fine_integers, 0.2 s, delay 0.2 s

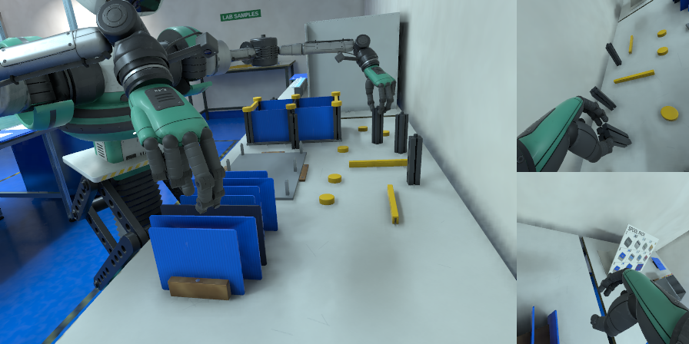R 604 -225 1009, 0 1 -100, 97 -26 0, 42, tips 15 18 125, 24 75 125, 6 76 126, -10 40 66, -21 39 60. L 435 659 920, 0 -1 -100, -90 44 0, 31, tips 15 -25 124, 23 -71 125, 6 -71 125, -10 -40 66, -22 -39 59. Base. Camera 947 -470 1184, -65 68 -35, 74 66 -10
60404,-22518,100907,-24899,-19119,-117,4192,1458,1841,12456,2389,7506,12543,622,7559,12569,-993,3989,6562,-2147,3888,5964,43520,65930,92001,16565,-26594,88,3059,1549,-2534,12370,2319,-7076,12539,589,-7109,12486,-964,-4006,6597,-2158,-3907,5944,0,0,0

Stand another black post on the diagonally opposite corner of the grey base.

60419,-22525,100892,-24899,-19117,-113,4217,1471,1815,12457,2386,7511,12540,619,7565,12566,-996,3995,6566,-2125,3882,5967,43451,65874,89730,16563,-26607,86,3557,1463,-2149,12454,2411,-7187,12498,589,-7195,12552,-969,-3970,6580,-2148,-3912,6017,9,8,0
